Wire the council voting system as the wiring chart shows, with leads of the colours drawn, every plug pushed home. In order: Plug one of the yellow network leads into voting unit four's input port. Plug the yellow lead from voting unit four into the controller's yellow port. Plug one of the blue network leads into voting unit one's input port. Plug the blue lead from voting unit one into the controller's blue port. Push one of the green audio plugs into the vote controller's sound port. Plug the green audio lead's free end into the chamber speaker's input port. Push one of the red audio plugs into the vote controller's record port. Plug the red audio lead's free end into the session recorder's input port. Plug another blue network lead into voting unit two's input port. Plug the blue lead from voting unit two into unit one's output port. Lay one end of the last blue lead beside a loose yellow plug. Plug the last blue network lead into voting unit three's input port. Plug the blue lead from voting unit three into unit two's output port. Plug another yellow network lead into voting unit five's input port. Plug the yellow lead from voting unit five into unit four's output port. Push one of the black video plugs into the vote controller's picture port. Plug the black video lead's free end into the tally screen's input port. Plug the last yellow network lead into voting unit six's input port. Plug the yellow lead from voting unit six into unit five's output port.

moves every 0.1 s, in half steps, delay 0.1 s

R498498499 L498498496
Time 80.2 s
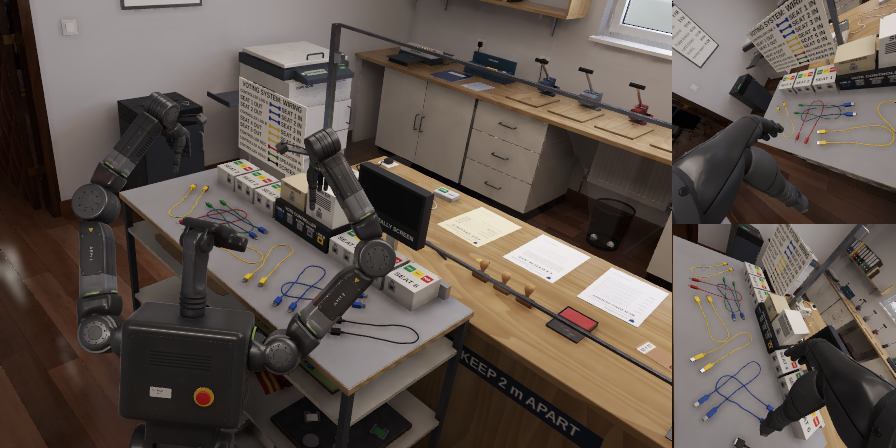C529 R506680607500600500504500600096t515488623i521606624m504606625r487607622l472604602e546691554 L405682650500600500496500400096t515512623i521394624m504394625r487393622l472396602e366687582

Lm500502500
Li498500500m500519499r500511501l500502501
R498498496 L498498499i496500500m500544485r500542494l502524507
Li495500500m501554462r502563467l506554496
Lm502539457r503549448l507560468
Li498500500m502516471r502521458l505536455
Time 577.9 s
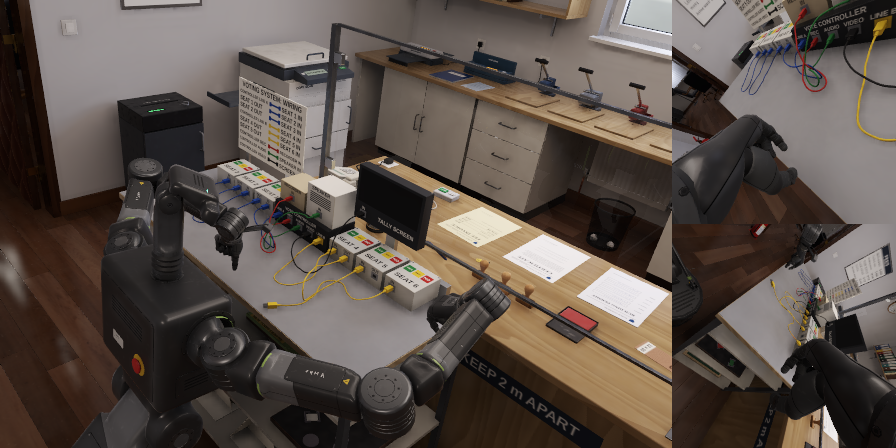C529 R595715505525594523433500574020t515522624i515572625m506543574r490540566l479539559e549690429 L456750616500600500524500403017t515476624i515431625m506457575r490460566l478461560e388689625

B499442500
B500447500
B500452500
B499459500
B499465500
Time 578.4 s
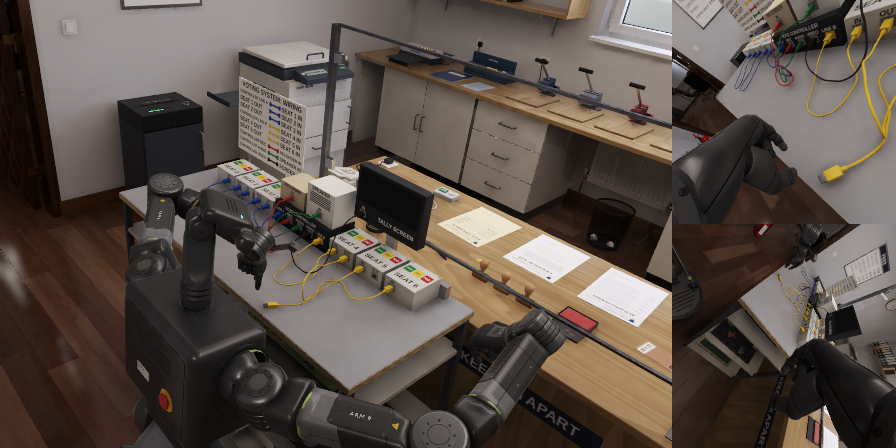C529 R611715488525594523433500574020t515522624i515572625m506543574r490540566l479539559e567690408 L472750598500600500524500403017t515476624i515431625m506457575r490460566l478461560e406689604

B500474500
B500482500
B500491500
hold
hold
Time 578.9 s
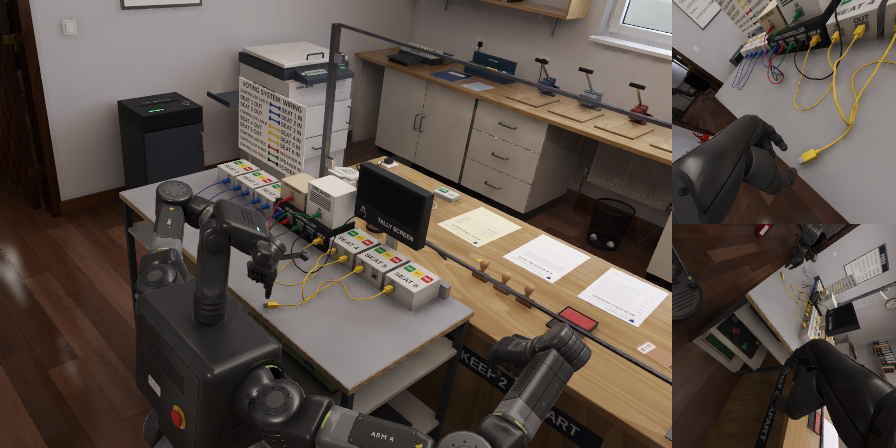C529 R617715481525594523433500574020t515522624i515572625m506543574r490540566l479539559e573690402 L477751592500600500524500403017t515476624i515431625m506457575r490460566l478461560e411689598

hold
hold
hold
hold
hold
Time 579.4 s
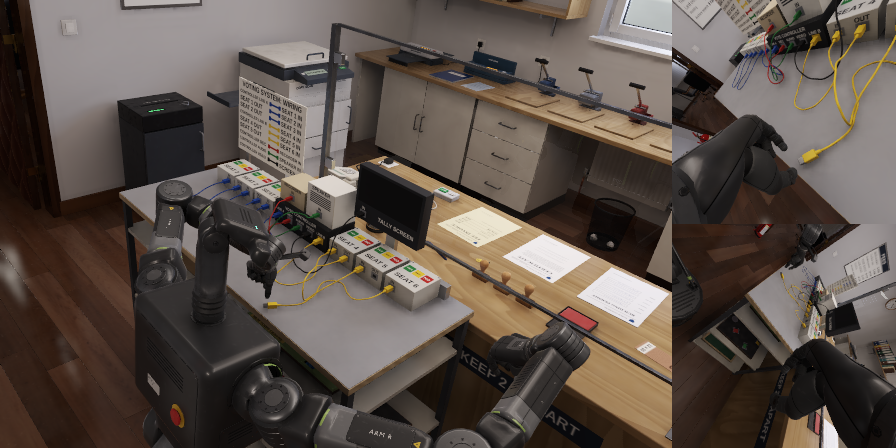C529 R617715481525594523433500574020t515522624i515572625m506543574r490540566l479539559e573690402 L477750592500600500524500403017t515476624i515431625m506457575r490460566l478461560e412689598

hold
L505512503500502500500
L511524508500504500500
L517540510500506500500
L521546512500506497500
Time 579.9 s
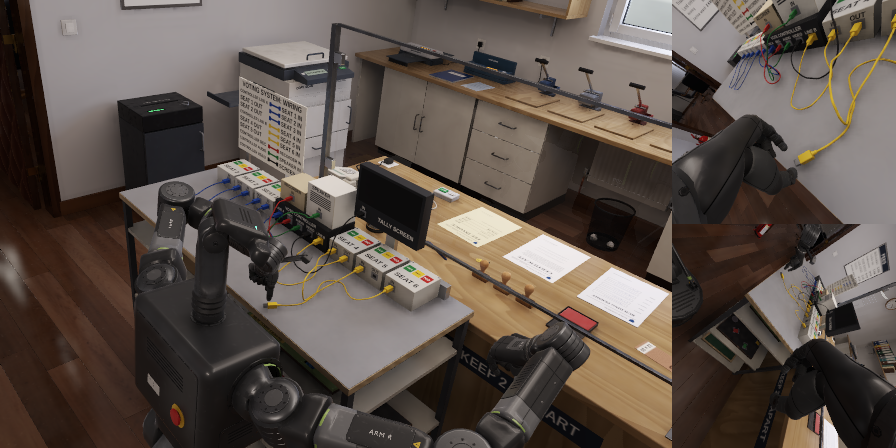C529 R617715481525594523433500574020t515522624i515572625m506543574r490540566l479539559e573690402 L479755593500600500521500402017t515476624i515431625m506457575r490460566l478461560e414691599

L517546510500506497500
L510538507
L502528504
L497518500
L498508499
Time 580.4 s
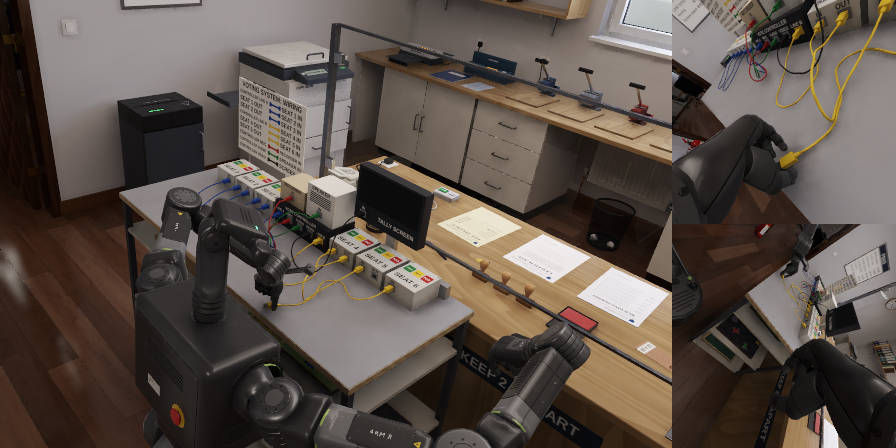C529 R617715481525594523433500574020t515522624i515572625m506543574r490540566l479539559e573690402 L482764595501600500519500402017t515476624i515431625m506457575r490460566l478461560e417695600

L498502499
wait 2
Lt500495500i500504500
hold
Li500504500
Lt500496500i500504500
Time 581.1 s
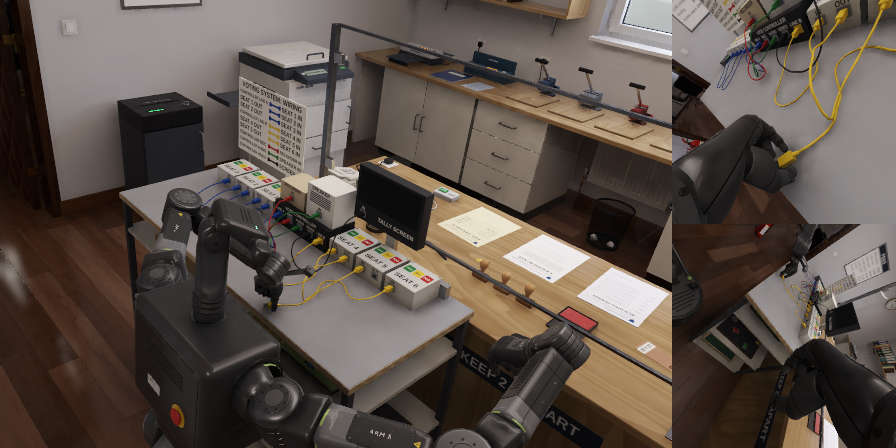C529 R617715481525594523433500574020t515522624i515572625m506543574r490540566l479539559e573690402 L482765595501600500519500402011t515471624i515434625m506457575r490460566l478461560e417695600

Li500504500
Lt500497500i500505500
Lt500497500i500505500
Lt500496500i501505500
Lt500497499i500504499m500500499
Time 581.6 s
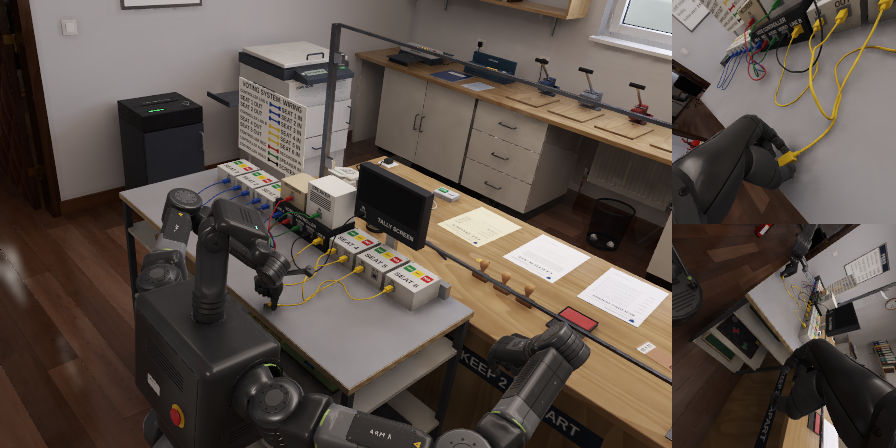C529 R617715481525594523433500574020t515522624i515572625m506543574r490540566l479539559e573690402 L482765595501600500519500402005t515468624i515439626m506457575r490460566l478461560e417695600

Lt501490497i502511496m500500497r500500498l501500498
Lt502483494i503517493r500500497
Lt502481493i503518493m500500497l501500497
Lt502480493i503518493m500500497r500500497
Lm500500497r500500497l500500498
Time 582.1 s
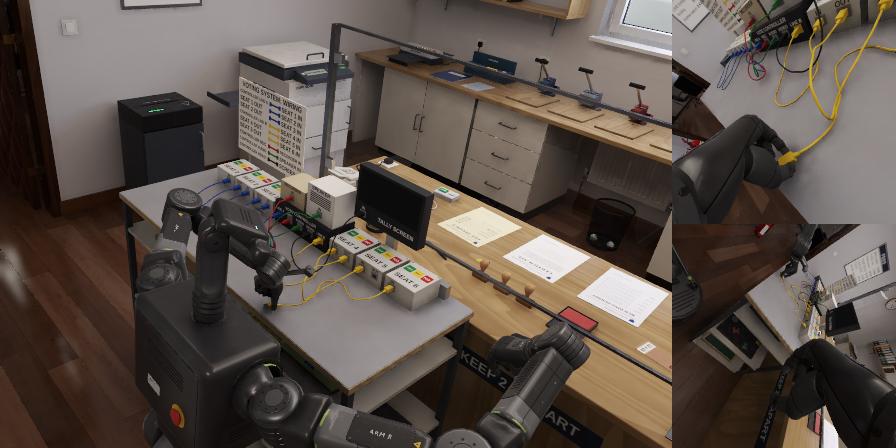C529 R617715481525594523433500574020t515522624i515572625m506543574r490540566l479539559e573690402 L482765595501600500519500402003t515467624i516441625m506457571r491460564l479461557e417695600

Lm500500497r500500497l500500498
Lm500500497r500500497l500500498
L498494499
L500488500m500500497r500499497l500499498
L502476501e498484499
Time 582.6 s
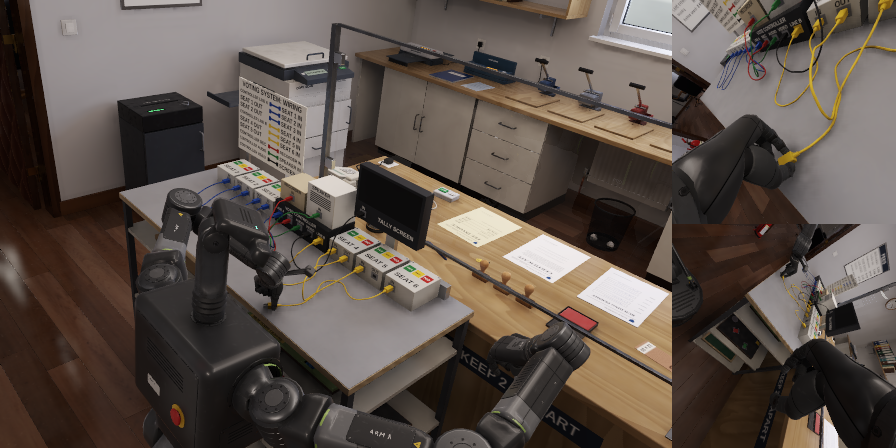C529 R617715481525594523433500574020t515522624i515572625m506543574r490540566l479539559e573690402 L482764595501600500519500402003t515467624i516441625m506456566r491460559l479460554e417695600

L503466502m500500497l500499498e502476497
L504458501m500499498r499499499l500499498e502480497
L504460501e502484497
L504466501
L502474501m500499499r500499499
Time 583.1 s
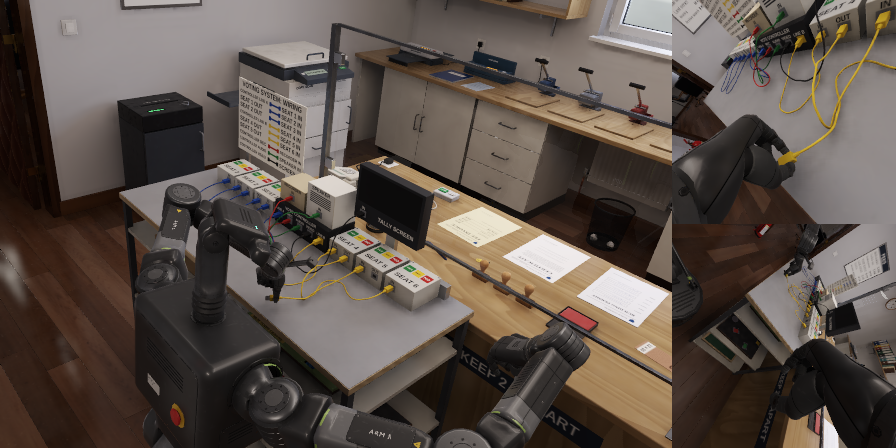C529 R617715481525594523433500574020t515522624i515572625m506543574r490540566l479539559e573689402 L484755595501600500519500402003t515466624i516441625m507455563r490459557l478459551e417690599

L500488500
hold
hold
hold
L510502490
